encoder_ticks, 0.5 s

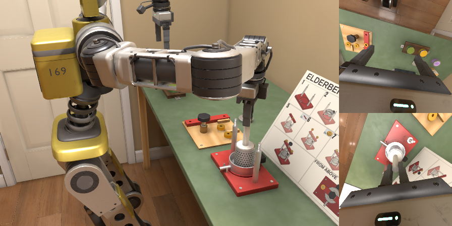R joints 103 57 -105 109 95 -83 93, 424 -252 984, 1 0 -100, 67 74 1, 17. L joints -21 122 37 129 121 -80 52, 314 253 1095, 0 0 -100, 0 100 0, 110. Torso joints 435. Base. Camera 6 -936 1417, 24 85 -46, 96 -28 -3
3216,2694,852,3286,3124,1100,3104,17,1812,3438,2464,3512,3422,1132,2640,110,435,0,0,2048

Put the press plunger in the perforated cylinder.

3155,2689,833,3281,3071,1157,3111,0,1813,3438,2464,3512,3422,1132,2640,110,435,0,0,2048
